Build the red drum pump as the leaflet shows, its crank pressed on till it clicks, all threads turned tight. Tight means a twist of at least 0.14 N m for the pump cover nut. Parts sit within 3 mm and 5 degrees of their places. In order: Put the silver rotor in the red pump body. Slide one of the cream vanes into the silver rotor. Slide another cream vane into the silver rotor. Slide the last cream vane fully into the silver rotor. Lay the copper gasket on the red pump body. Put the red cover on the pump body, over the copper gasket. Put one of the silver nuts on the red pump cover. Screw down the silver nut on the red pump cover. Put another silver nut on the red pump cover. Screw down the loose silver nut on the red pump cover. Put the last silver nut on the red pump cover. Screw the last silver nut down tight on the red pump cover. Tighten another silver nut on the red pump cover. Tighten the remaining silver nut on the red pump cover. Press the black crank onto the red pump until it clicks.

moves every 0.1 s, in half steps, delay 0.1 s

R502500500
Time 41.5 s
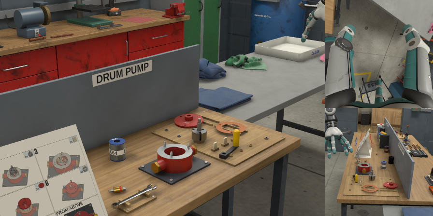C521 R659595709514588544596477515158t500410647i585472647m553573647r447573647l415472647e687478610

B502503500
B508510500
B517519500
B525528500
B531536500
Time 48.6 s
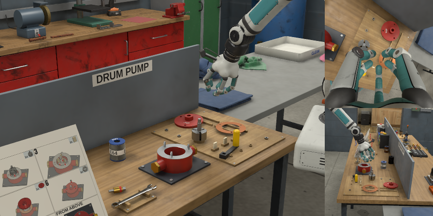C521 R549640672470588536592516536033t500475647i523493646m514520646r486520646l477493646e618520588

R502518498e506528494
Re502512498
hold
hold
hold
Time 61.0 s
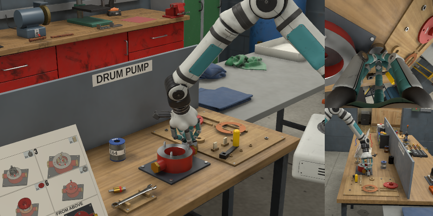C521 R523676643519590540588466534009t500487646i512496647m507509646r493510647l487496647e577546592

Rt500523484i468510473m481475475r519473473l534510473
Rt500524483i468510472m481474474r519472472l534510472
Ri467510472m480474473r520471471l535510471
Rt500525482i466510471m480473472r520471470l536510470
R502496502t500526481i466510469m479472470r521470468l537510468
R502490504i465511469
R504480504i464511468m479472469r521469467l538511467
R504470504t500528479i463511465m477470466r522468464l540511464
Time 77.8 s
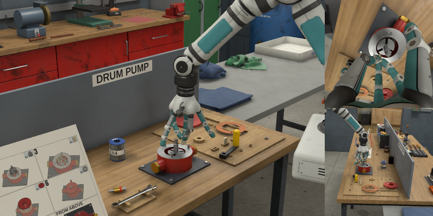C521 R517665620497600499461500592003t500491646i590471645m506508647r494507647l405469643e590536589

hold
hold
R504508502
R502518500
R502520500i500500499m489485488r508489492
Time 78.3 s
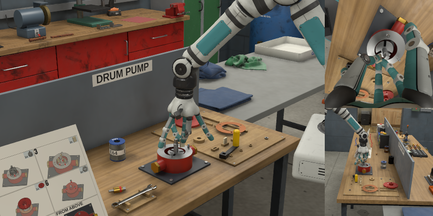C521 R516667619496600498463501593003t500491646i589471646m506508647r494507647l405469643e589537589

R502516502
R504512502
R504508500
R502504500
R502502500
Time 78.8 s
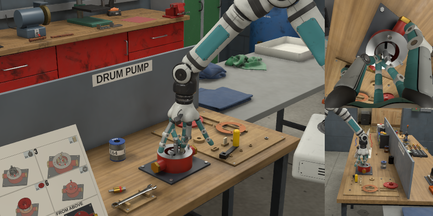C521 R516671619496600498463500593003t500491646i589471645m505508647r494507648l405469643e587539590

hold
hold
hold
R502506502500500504500
R502512502498500508500
R504512502498500510500
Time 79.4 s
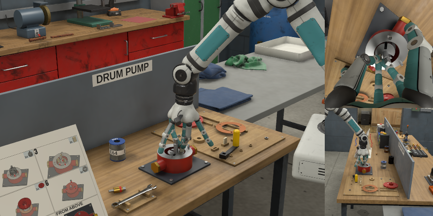C521 R516672619495600498463500593003t500491646i589471645m505508647r494507648l405469643e586539591

R504508502498500508500
R504506500498500506500t499516490m490484488
R502504500
R502500500500500502500t499516490r508490493
hold
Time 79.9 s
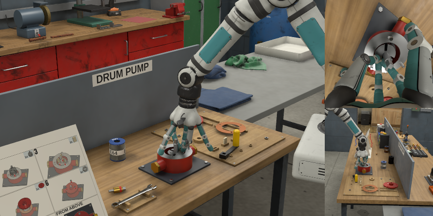C521 R516674619489599497463499593003t500491646i589471645m506508647r494507647l405469643e587539591

hold
Rt499508495m495491494r504495496l497499498
Rt500499500m500499500r500499500l499500500
Rm500501500r500501500
Rm500501500r499501500
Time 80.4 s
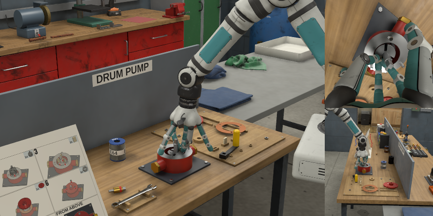C521 R516674619489599497463499593005t500489647i589471645m506508647r493507647l405470643e587539591

Rt500500499m500501499r499502500
Ri502500499m501501499r499502500
Rt500496499i506498497m502503499r496506500l496498497
Rt500494500i514495492m502503500r496508500l490496493
Rt500495500i516495490l488496491
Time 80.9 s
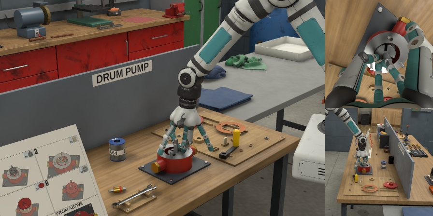C521 R516675619489599497463499593010t500487646i593470643m508511646r492510647l403469642e587539591

Rt500498500i512496492l488496491
Ri509497493m501501500r499502500l492497493
Ri507498495l494498494
Rt500500501i506498495r500500501l496499496
Rt500502499m498498499r501498499
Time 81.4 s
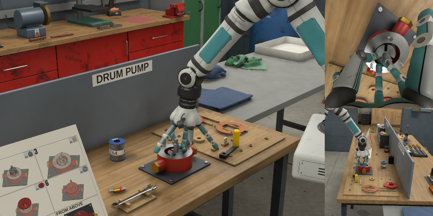C521 R516675619489599497463499593017t500484646i611464631m509513647r490515646l390464631e587539591

Rt500505497i498501502m497495497r503496498l503501503
R502494502t500505498i495501504m497496498l506502505
R502484502t500498501i503499497m501502501r500500501l499500499
R502472500
R504462500l495498496
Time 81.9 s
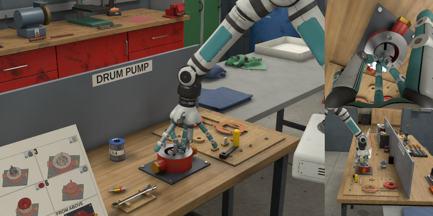C521 R516672619489599497463499593012t500486645i609464632m508511645r491512646l391465632e588538591

R502454500t500499501
R502450500
R502456500
R502470502
R502482502
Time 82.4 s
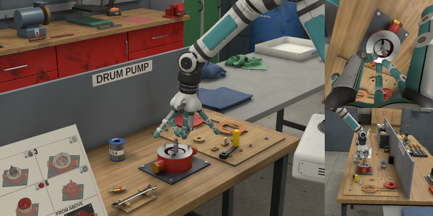C521 R516661619489599497463499593016t500484647i613463629m509513647r491513647l387463629e594534588

hold
hold
hold
R537498531508496514500t500499500m501501500r499501500
R571500563518492526500
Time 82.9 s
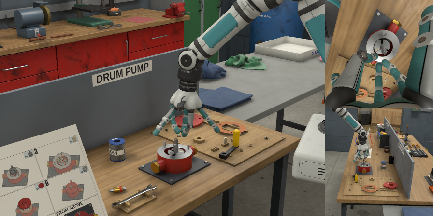C521 R517660620487599498462497593016t500484647i613463629m509513647r491513647l387463629e595533588

R587502574522492522500
R583506575520492512500
R579512575514492502500
R579516575510492492500
R577520575502490480500
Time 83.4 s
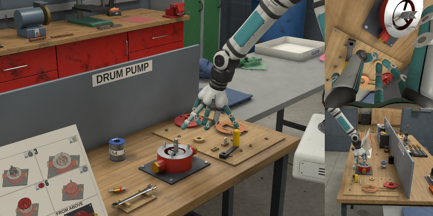C521 R539662641475596512456478587018t500483647i613463629m510514647r490514647l387463629e609528588

R573524573494490472500
R563528565488492472500
R553528553486494474500
R537522535490496480500
R522514520494498488500
